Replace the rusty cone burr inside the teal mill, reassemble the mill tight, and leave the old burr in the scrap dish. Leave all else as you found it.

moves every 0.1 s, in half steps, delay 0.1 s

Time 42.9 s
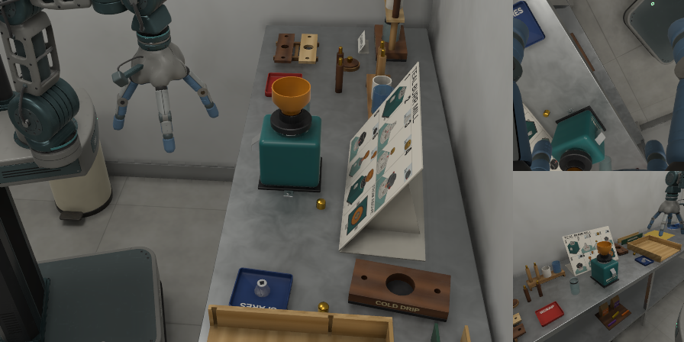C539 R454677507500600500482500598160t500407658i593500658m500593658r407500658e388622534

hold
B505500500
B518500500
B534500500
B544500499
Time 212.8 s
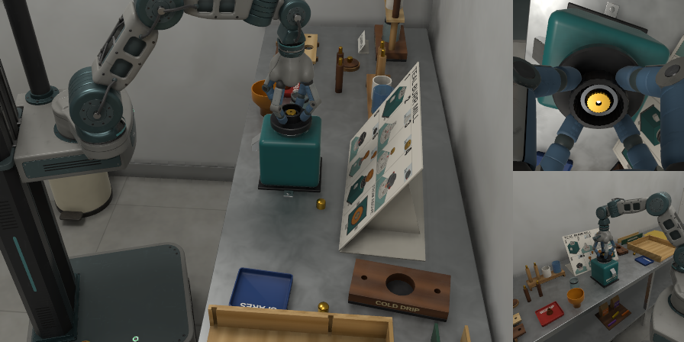C539 R518717568500600500577500437052t500464657i536500657m500536657r465500657e450636551

R500496500502600499500
R500498500502602499500e500504496
R500498500500602500500
R500496500500600500500
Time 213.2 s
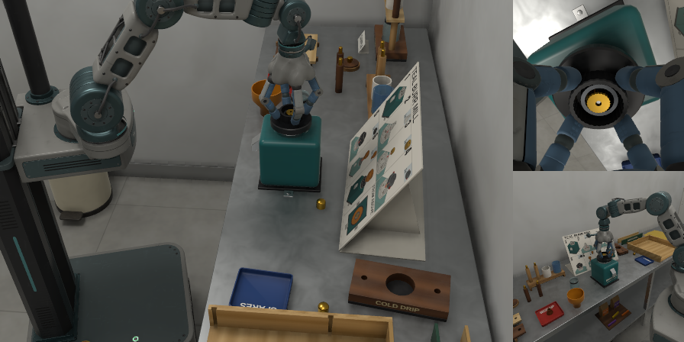C539 R518717568500600500513500401052t500464657i536500657m500536657r465500657e450635551

R500496500500602500500
R500496500500594500500
R500498500500560500500
hold
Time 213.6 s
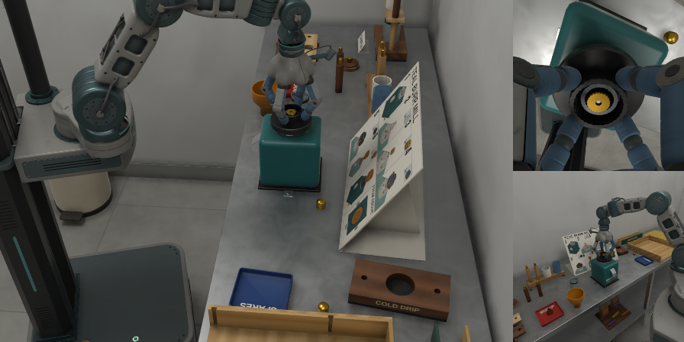C539 R518716569500600500448500415053t500464657i536500657m500536657r464500657e450634552

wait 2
Rt500503499i495500498m500495498r506500498
Rt500499500i499500500m500500501r499500500
Rt500498500i502500500m500502500r498500500
R499496498t500496500i504500500m500504500r496500500
R500476500t500489500i511500500m500511500r489500500
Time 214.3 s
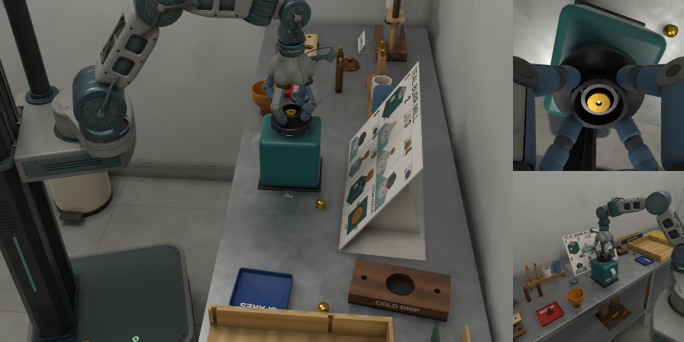C539 R518716569500600500444500417056t500463657i537500657m500538657r462500657e450634552

R499454503t500477500i523500500m500522500r478500500
R495446518500498500500t500476500i525500500m500524500r476500500
R492452541500492500500t500484500i518500500
R486472575498480501500m500509500e498502529
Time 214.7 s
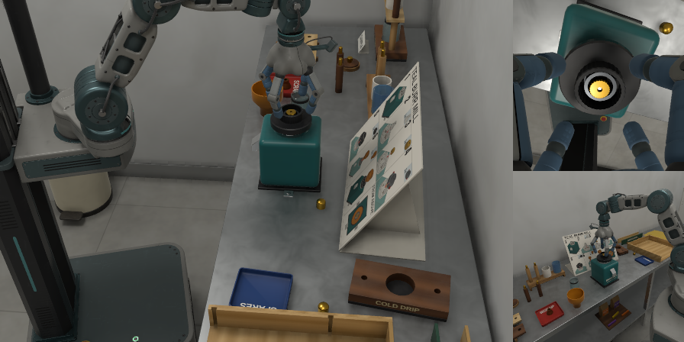C539 R518708570500600500444500417096t500442657i557500658m500556657r444500658e448632552

R478494605498470501500
R474514620500466500500
R475526626500464500500
R476536624500462500500
